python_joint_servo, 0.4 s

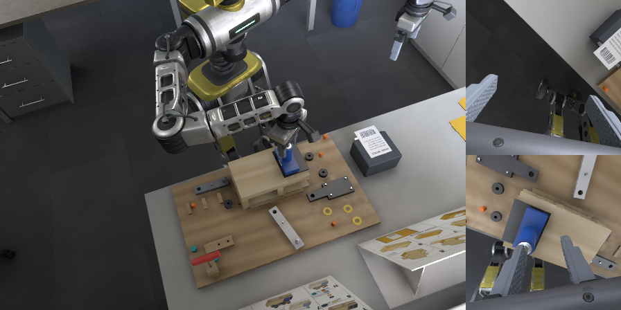R joints 92 36 -82 101 -87 98 50, 441 -132 258, 0 0 -100, 26 -96 0, 43. L joints 134 63 -127 97 108 -91 37, 431 363 310, 1 0 -100, 17 -99 0, 110. Torso joints 438. Base. Camera 833 -533 1109, -47 27 -84, 62 78 -10
right.servo_j([1.609, 0.633, -1.438, 1.761, -1.514, 1.713, 0.866])
right.gripper.move(0.043)
left.servo_j([2.341, 1.101, -2.223, 1.690, 1.893, -1.582, 0.653])
left.gripper.move(0.110)
torso.move(0.438)
base.move(0.000, 0.000, 0.000)

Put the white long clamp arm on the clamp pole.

right.servo_j([1.531, 0.674, -1.498, 1.667, -1.595, 1.619, -0.094])
left.servo_j([2.337, 1.103, -2.225, 1.693, 1.890, -1.576, 0.654])
torso.move(0.440)
